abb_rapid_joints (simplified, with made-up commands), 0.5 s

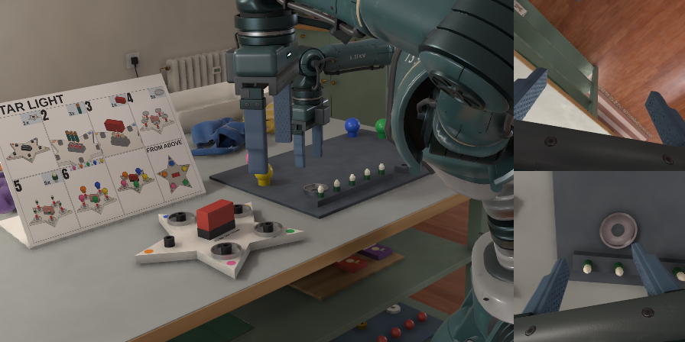R joints 61 80 -64 120 -96 90 55, 362 -357 99, 0 0 -100, -27 -96 0, 70. L joints 10 114 23 127 -50 100 -137, 268 318 329, 0 0 -100, 0 100 0, 110. Torso joints 414. Base. Camera 71 1070 562, 26 -91 -32, -96 -26 -5
T_ROB_R: MoveAbsJ [60.5,79.8,-64.2,120.0,-95.7,89.6,55.0], v10, fine, tool0;
T_ROB_R: g_MoveTo 69.8;
T_ROB_L: MoveAbsJ [10.3,114.2,22.8,127.0,-50.2,99.6,-136.7], v10, fine, tool0;
T_ROB_L: g_MoveTo 110.0;
Set_torso [414.3];
Set_base [0.0,0.0,0.0];

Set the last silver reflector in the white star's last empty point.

T_ROB_R: MoveAbsJ [57.8,83.9,-65.2,118.3,-96.2,85.2,49.9], v80, fine, tool0;
T_ROB_L: MoveAbsJ [10.3,114.2,22.8,127.1,-50.3,99.5,-136.7], v10, fine, tool0;
Set_base [-0.1,0.0,0.0];
